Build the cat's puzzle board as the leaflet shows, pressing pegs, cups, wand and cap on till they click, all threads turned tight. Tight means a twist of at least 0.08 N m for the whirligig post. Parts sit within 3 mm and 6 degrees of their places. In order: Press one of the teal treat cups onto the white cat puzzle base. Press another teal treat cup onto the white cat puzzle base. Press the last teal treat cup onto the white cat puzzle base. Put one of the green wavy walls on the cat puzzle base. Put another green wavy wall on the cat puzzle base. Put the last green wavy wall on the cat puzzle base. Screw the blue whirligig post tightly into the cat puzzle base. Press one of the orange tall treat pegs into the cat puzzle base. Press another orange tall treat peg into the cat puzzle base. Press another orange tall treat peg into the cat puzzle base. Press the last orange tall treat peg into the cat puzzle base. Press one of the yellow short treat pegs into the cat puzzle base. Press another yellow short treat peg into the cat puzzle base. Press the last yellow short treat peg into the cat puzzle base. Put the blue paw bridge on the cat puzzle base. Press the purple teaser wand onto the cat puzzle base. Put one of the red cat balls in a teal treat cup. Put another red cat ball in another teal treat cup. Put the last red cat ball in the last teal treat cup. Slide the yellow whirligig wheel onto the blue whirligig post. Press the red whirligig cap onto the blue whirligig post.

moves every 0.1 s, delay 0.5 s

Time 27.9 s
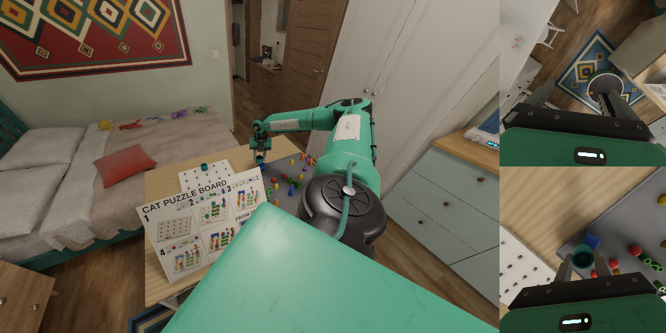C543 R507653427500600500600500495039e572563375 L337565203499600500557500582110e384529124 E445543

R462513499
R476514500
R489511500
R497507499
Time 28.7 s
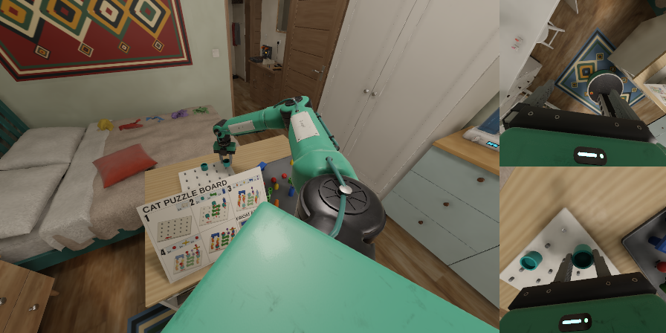C543 R466660427500600500600500492039e538567384 L338565203499600500557500582110e385529123 E445543

R502503499
R502505498
R502504498
R501503499
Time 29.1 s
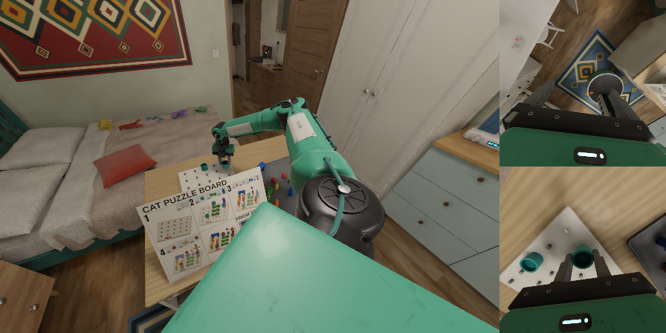C543 R466662427500600500600500492039e538567384 L338565203499600500557500582110e384529124 E445543

hold
hold
hold
hold
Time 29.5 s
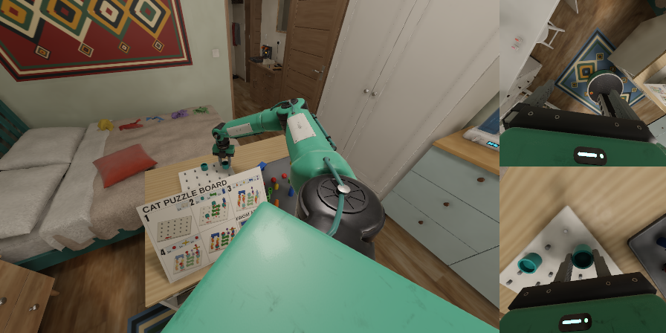C543 R466663427500600500600500492039e538568384 L338565203499600500557500582110e384529124 E445543

R501501499
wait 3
R501501499
R500503499
R500505499
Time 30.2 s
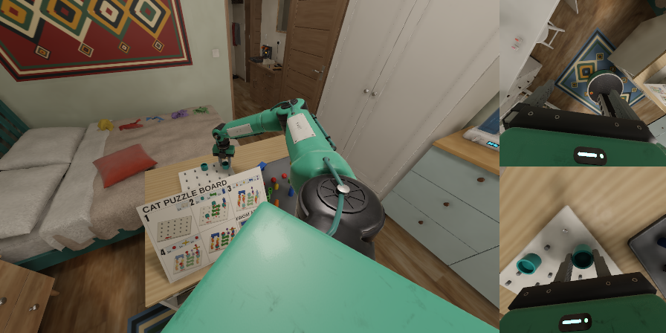C543 R466664427500600500600500492039e538568384 L338565203499600500557500582110e384529124 E445543

R501505500
R501505500
R501506499
R501506499
R501506499
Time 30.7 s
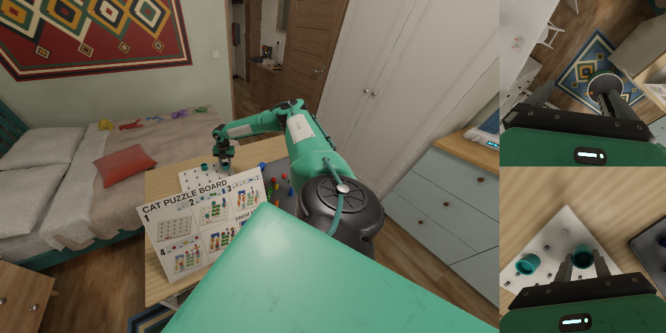C543 R466665427500600500600500492039e537568384 L338565203499600500557500582110e384529124 E445543

hold
hold
hold
R501507499
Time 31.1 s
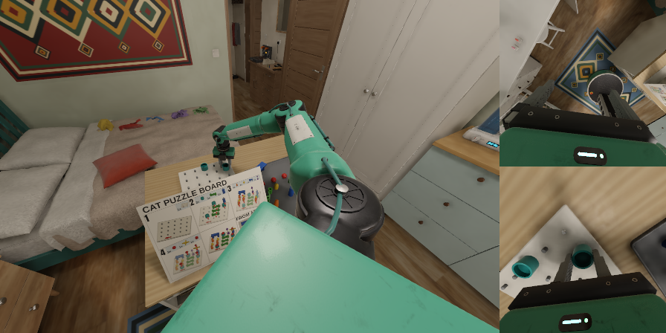C543 R466667427500600500600500492039e536569384 L338565203499600500557500582110e384529124 E445543

R501511499
R501514499
R501516499
hold
R501516499499500500500
hold
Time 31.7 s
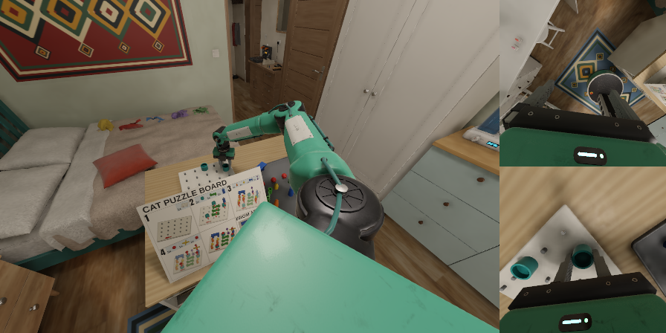C543 R466668427500600501600500492039e536570384 L337565203499600501557500582110e384529124 E445543

hold
R501509499
R501503499
R501500499
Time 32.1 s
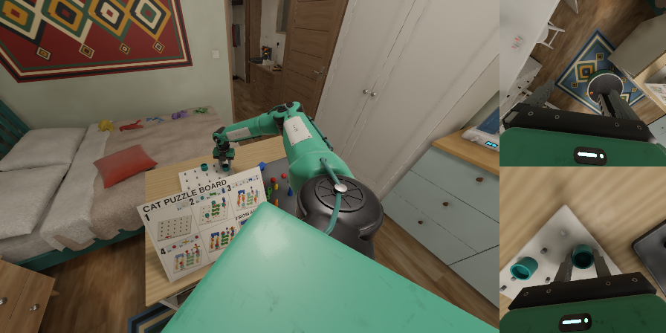C543 R465668428500600501600500491039e535571385 L337565204499600501557500582110e384529125 E445543

R501497499e500495500
Re498495500
hold
hold
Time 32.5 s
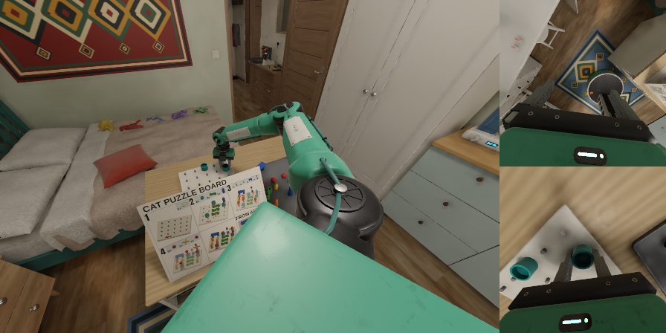C543 R466668428500600500600500491039e536570384 L337565204499600501557500582110e384529125 E445543

hold
R500497499500500500512
hold
hold
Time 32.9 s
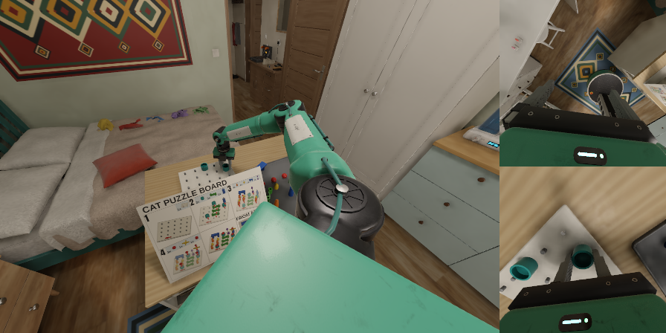C543 R466668427500600500600500491039e536569383 L338565203499600500557500582110e384529123 E445543

hold
R502498500
R502490500
R506479499500501500500
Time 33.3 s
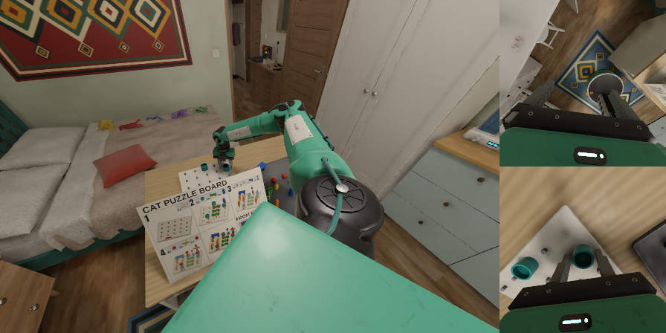C543 R466667427500600500600500491051e536569384 L338565203499600500557500582110e384529123 E445543

R514467498500502500500
R527463494500504500500
R543468489500507500500
R553476483499509500503
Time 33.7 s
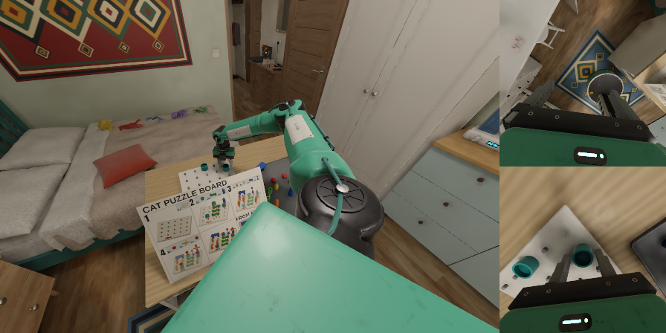C543 R466665427500600500600500491051e537568383 L338565203499600500557500582110e384529123 E445543

R557484479499510500500
R556490476500510500500
R556493472500510500500
R555495469499510500500
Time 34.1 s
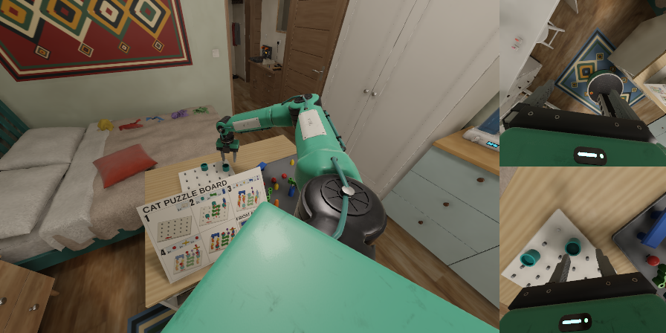C543 R478650425500600501599500485051e554562382 L338565203499600500557500582110e385529123 E445543

R555497467499510499500
R552498465499510499500e549507461
R550499462499509500500e547508458
R547501459500509500500e543507455
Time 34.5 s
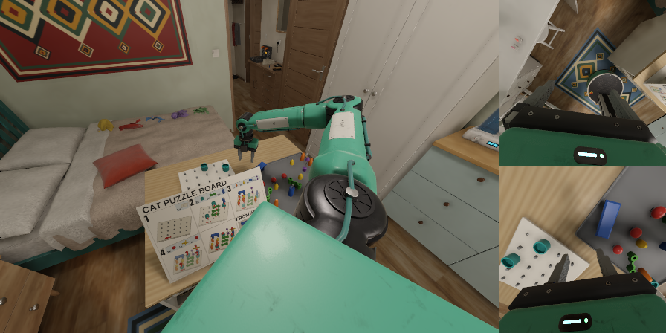C543 R502644414500600501595501470054e580562371 L337565203499600500557500582110e384529124 E445543

R545502456500510500500e540503452
R541504451499511500500e536502450
R535505447499511499500e531499451
R524508445499510500500e524497456
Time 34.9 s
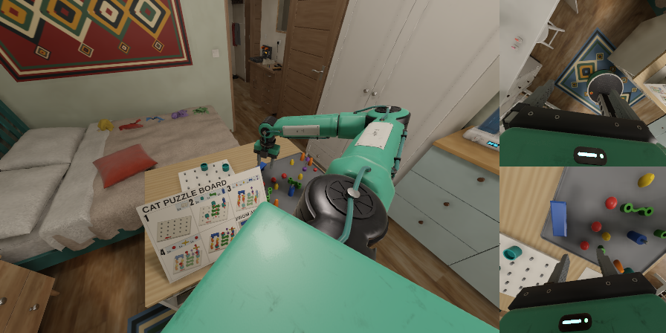C543 R524643399500600500590500456054e603564354 L337565203499600500557500582110e384529124 E445543

R511513442499510500500e517498465
R496519445499508500500e508500483
R482526452500505500500e498503506
R478530464499503500500e489506523
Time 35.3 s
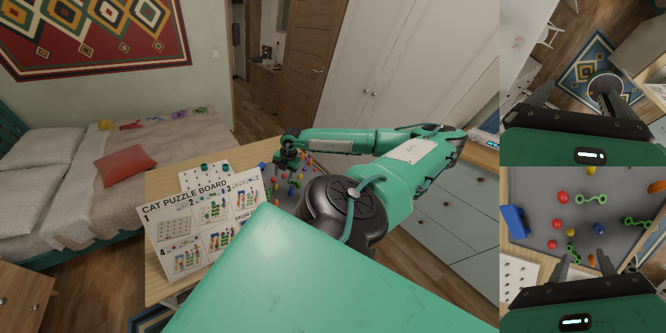C543 R542644378500600501582500442054e619565332 L337565204499600500557500582110e383529124 E445543

R481530478499502500500e484498534
R488525490e482492534
R495516496e488490523
R499509498e492495512
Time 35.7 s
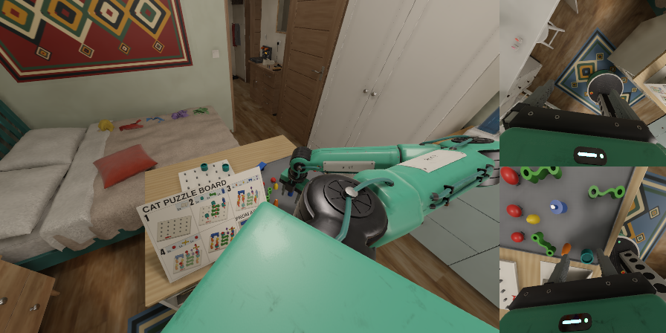C543 R541652355500600501574501433054e622565325 L337565204499600501557500582110e383529125 E445543

Re497499504
hold
hold
hold
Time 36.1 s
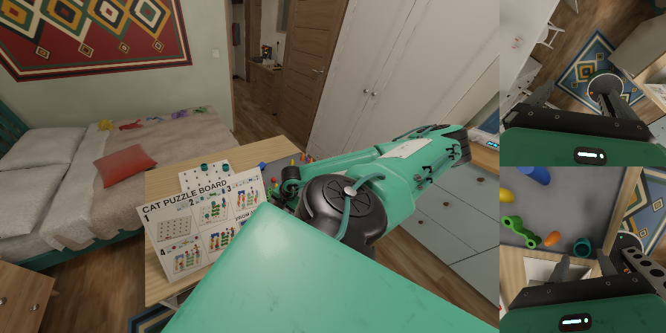C543 R535662348500600500573500431054e616563337 L337565204499600500557500582110e384529124 E445543

hold
hold
R501501500
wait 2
R501501500
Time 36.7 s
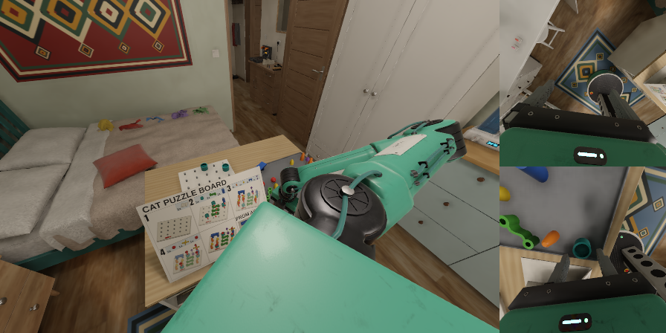C543 R535663348500600500573500432054e615563339 L337565204499600500557500582110e384529124 E445543

hold
R501502499
R502506500
R502510501e494496509
R502512501e491492514
R501513501e490495514
R500510500e493497510
R500505499e495496506
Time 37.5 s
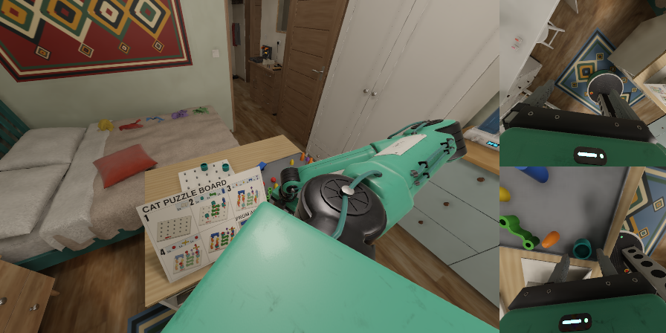C543 R535664349500600500573500432054e615563339 L337565204499600500557500582110e384529124 E445543

R501502499
hold
hold
R500501500500500500460
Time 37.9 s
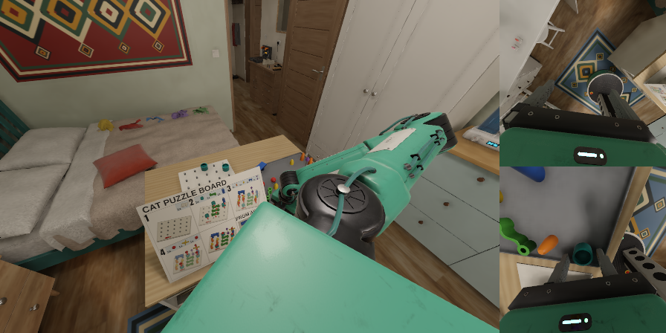C543 R535669349500600500573500432054e611560344 L337565204499600500557500582110e384529124 E445543

R500501500500500500460
R501501499500500500460
R501501499500500500490
R501501499500500500490
R500501500500500500490
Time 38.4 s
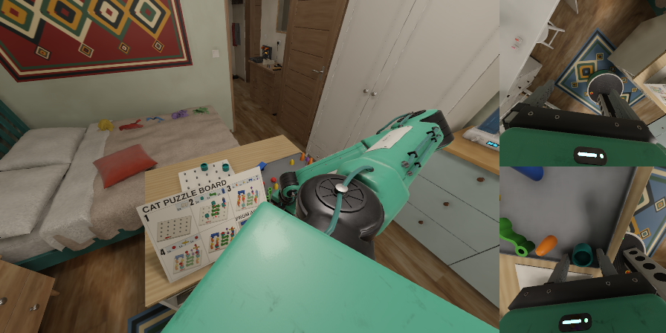C543 R536669349500600500573500432054e610560346 L337565204499600501557500582110e384529124 E445543

hold
hold
R501501499
hold
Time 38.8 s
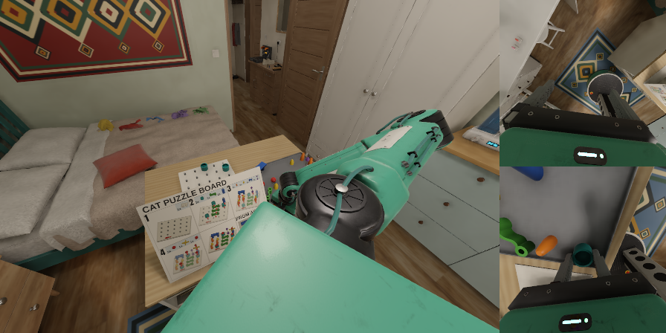C543 R535669349500600500573500432038e610560346 L337565204499600500557500582110e384529124 E445543

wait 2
R501494499e502494497
R501485500e504490494
R503472503e513486483
R506461508e518486473
R512458521e520488468
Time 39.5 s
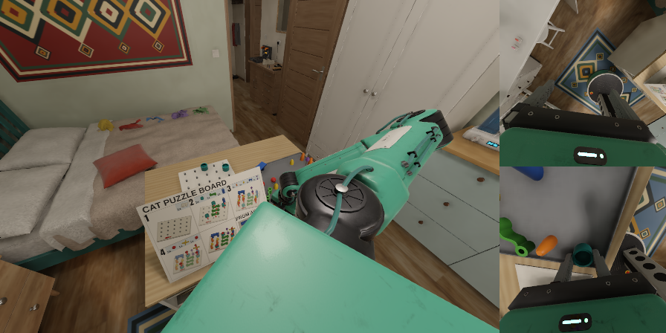C543 R535669349500600500573500432038e610560346 L337565204499600500557500582110e384529124 E445543

R517461535e518493470
R516467546500501500500e509499483
R511473552e500502499
R500479556501502500500e492505515
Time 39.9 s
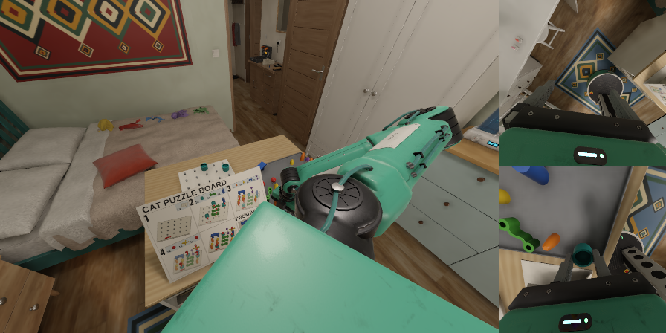C543 R536659350500600500573500431038e615554338 L337565204499600500557500582110e384529124 E445543

R490483556501502500500e484506528
R477486552500502500500e476509538
R466489546501502500500e470511543
R456492537501502500500e465511544
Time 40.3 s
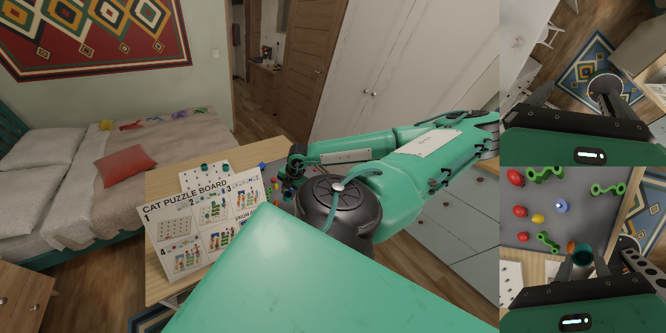C543 R542643367500600500572500431038e619553331 L337565204499600501557500582110e383529125 E445543

R449494529501502500500e460508544
R445497520501502500500
R442498513500502500500
R440500506500502500500
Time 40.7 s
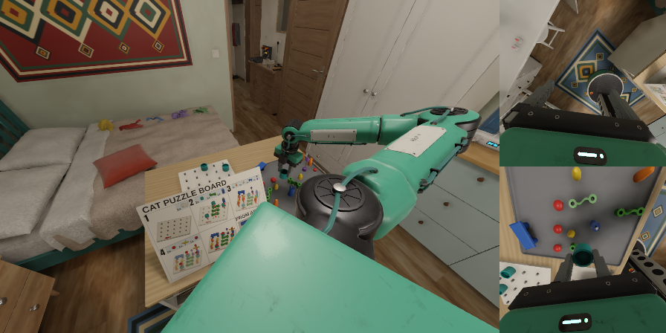C543 R535635390500600499570499429038e610557346 L337565204499600500557500582110e383529124 E445543

R440501500
R440502495501501501500
R441503491501502501500
R442505487e449505521
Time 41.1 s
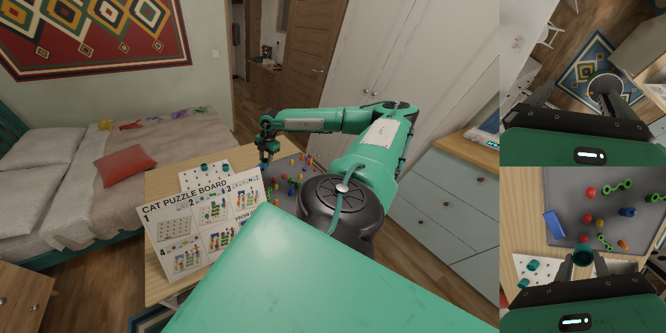C543 R512633402500600500568499427038e591560364 L337565204499600500557500582110e384529124 E445543

R442507483500501500500e447504518
R444508480e449506514
R446512477500501501500e448506511
R449516475e451509507
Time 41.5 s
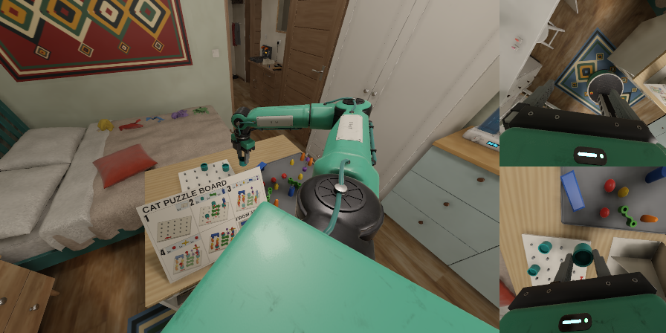C543 R486634402500600500566500425038e570564376 L337565203499600500557500582110e384529124 E445543

R453521474e451512504
R464531476
R477537483
R490535491
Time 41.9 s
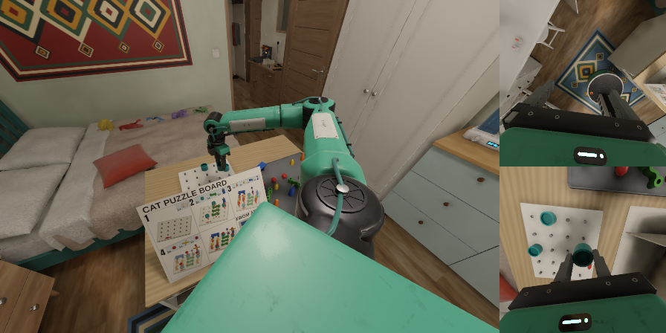C543 R460637395501600500565499424038e548566383 L337565203499600500557500582110e384530124 E445543

R499531497
R502520500
R501511500
hold
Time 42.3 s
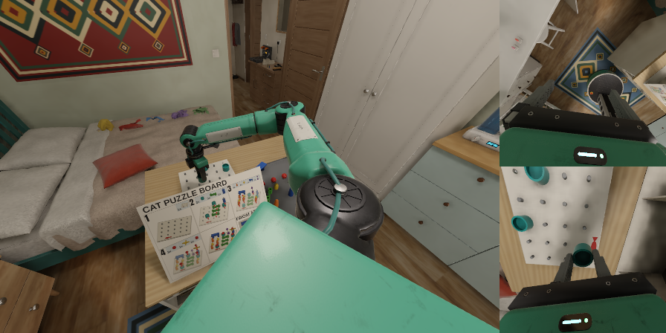C543 R441648385501600500564500424038e531572384 L338565203499600500557500582110e385529124 E445543

hold
hold
hold
hold
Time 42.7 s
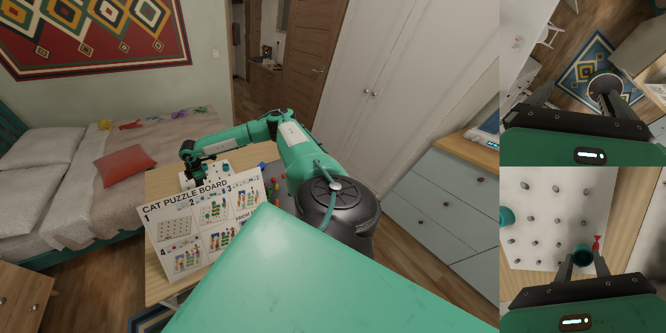C543 R440659384500600500565500424038e528576383 L338565203499600500557500582110e384529124 E445543

R502503501
R502505502
R501505501
R500503500
hold
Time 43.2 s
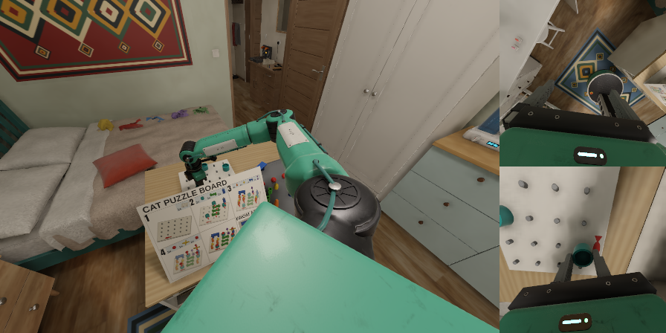C543 R440660384500600500565500424038e528576383 L338565203499600501557500582110e384529124 E445543

R501501500
hold
hold
hold
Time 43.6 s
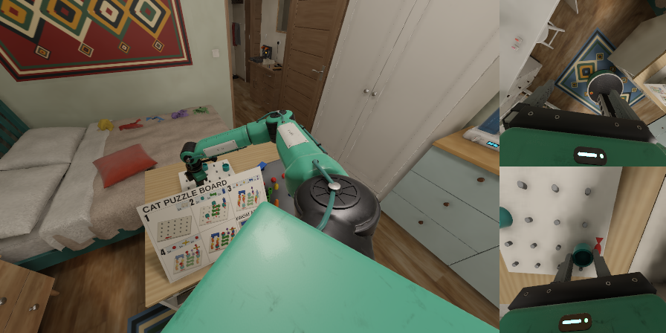C543 R440662384500600500564500424038e528577383 L338565203499600500557500582110e384529124 E445543

R501503499
R500505499
R500506499
R501505499
R501505499
R501506500
R501506500
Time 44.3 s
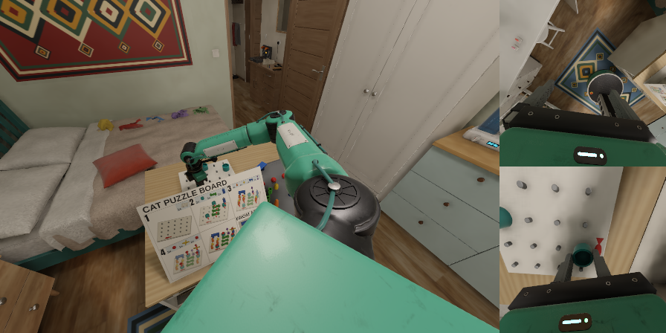C543 R440663384500600500565500424038e528577383 L338565203499600500557500582110e384529124 E445543

R501506499
R501504499
hold
hold
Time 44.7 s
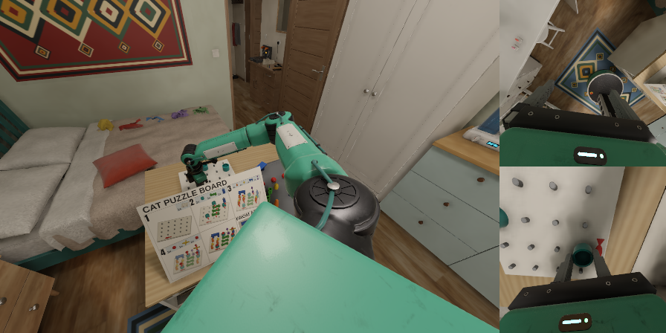C543 R440665384500600500565500424038e527578382 L338565203499600500557500582110e384529124 E445543

R501508500
R501512500
R501515500
R502516499
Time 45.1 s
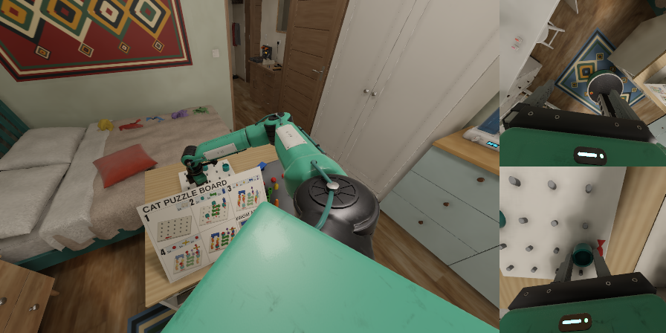C543 R439666384500600501564501424038e527579383 L337565203499600501557500582110e384529124 E445543

hold
R502515500
hold
hold
R502509500
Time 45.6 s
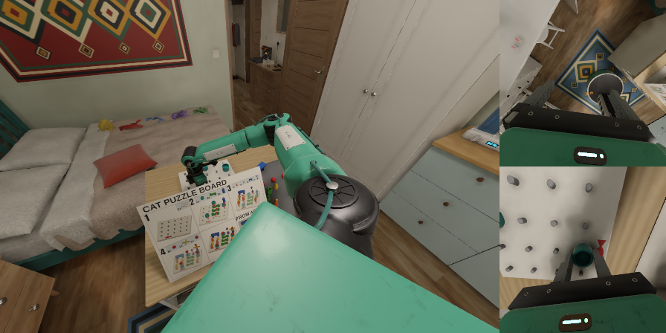C543 R439667385500600500564500423039e526580383 L337565204499600501557500582110e384529125 E445543

R502504500
R502501499
R502498499500500500500
hold
hold
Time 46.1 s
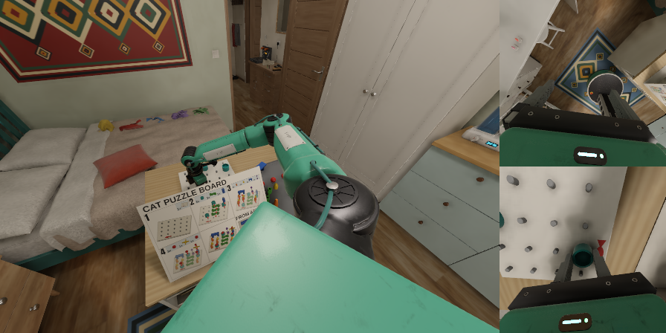C543 R439667385500600500564500423038e526580383 L337565204499600501557500582110e384529125 E445543

hold
hold
R501498500500500500512
hold
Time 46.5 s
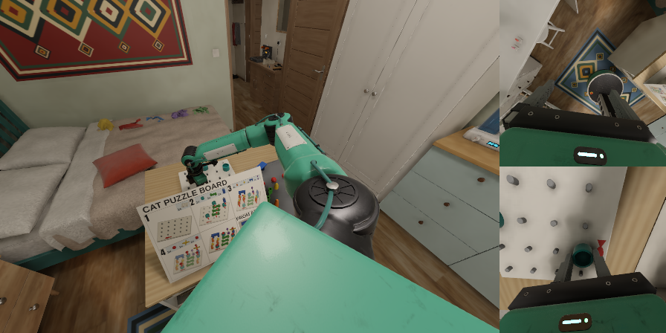C543 R440666384500600500564500423038e527579382 L338565203499600500557500582110e385529123 E445543

R501499499
hold
R501500500
R502493501e499493501
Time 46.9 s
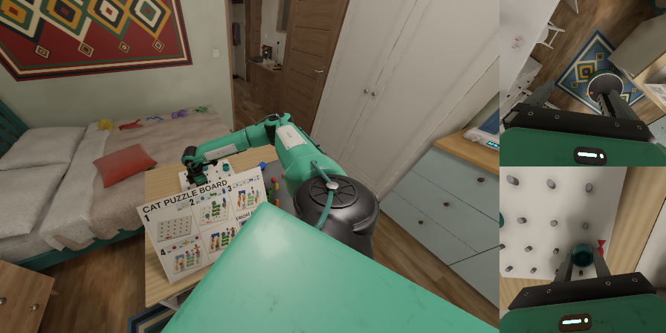C543 R440666384500600500564500424048e527579382 L338565203499600500557500582110e385529123 E445543

R505485503
R515476509
R527470516
R540470522
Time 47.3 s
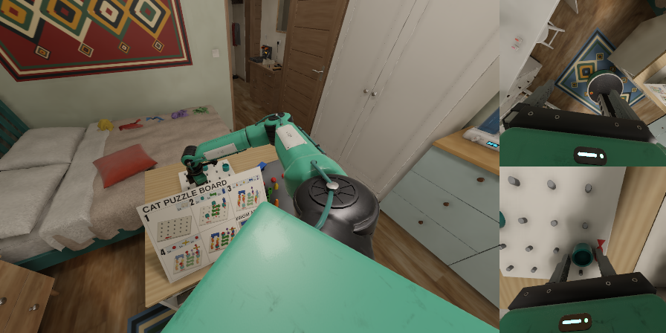C543 R440666384500600500564500423050e527579382 L338565203499600501557500582110e384529124 E445543

R550476525
R556482522
R559487518500501500540
R561490514500501500540
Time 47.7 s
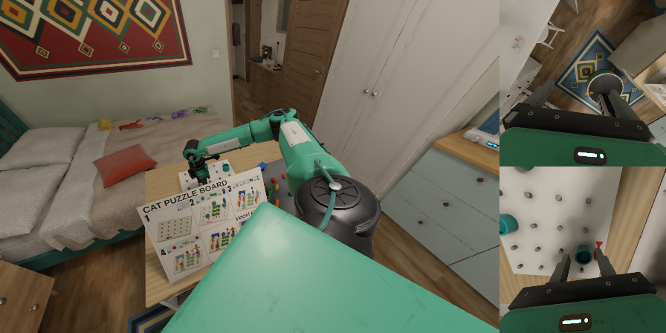C543 R446656388500600500564500423050e535574383 L338565203499600501557500582110e385529124 E445543

R562492511500500499540
R563495506
R564496502
R564497498500501500500
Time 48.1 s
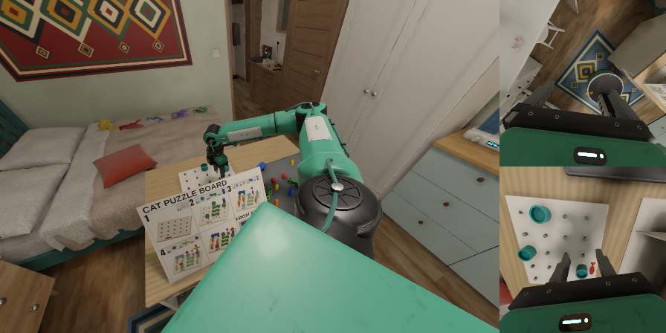C543 R469647398499600500564501423051e558568380 L338565203499600501557500582110e384529124 E445543

R563498494
R562499490e545490466
R562500487e543492462
R561502483500501499500e539490460
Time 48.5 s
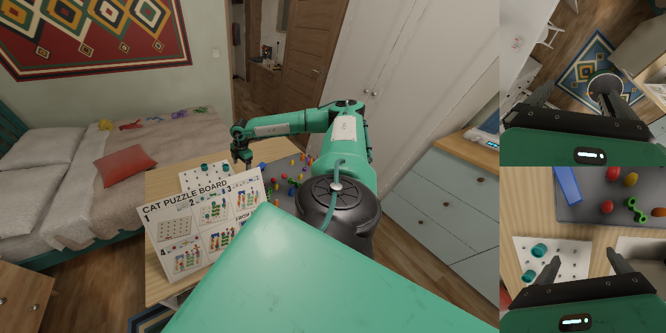C543 R497644401500600500564500423091e581563371 L337565203499600500557500582110e384529124 E445543

R560503479e536485458
R559505475e532486456
R556506472500501500500e530487453
R554509468e526485453
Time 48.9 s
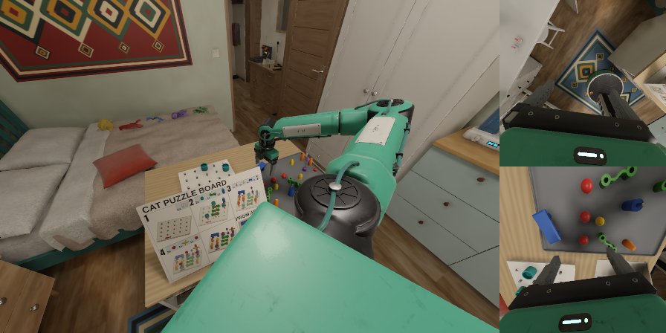C543 R525643397500600500563501423091e602557355 L337565203499600500557500582110e384529124 E445543

R551513466e521484455
R546521464e516489460
R538527465e511494469
R525530473e506500483
